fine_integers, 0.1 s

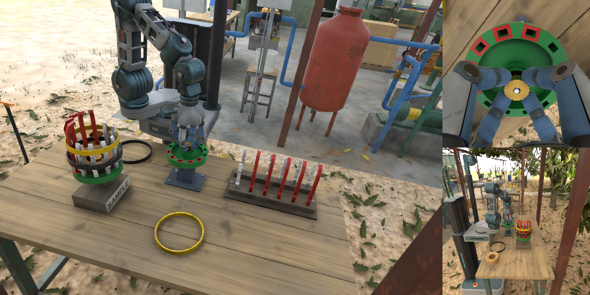R 308 171 172, 0 0 -100, -100 4 0, 26, tips 0 -22 157, 23 0 157, 0 23 157, -22 0 158. Base. Camera 1080 421 714, -82 -14 -56, -23 97 10
30825,17102,17156,-21780,22617,35,2600,0,-2184,15711,2266,0,15699,0,2315,15734,-2225,0,15779,0,0,0

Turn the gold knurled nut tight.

30827,17103,17249,-15540,27278,27,1100,0,-1456,15326,1192,0,15191,0,1022,15184,-891,0,15193,17,0,1
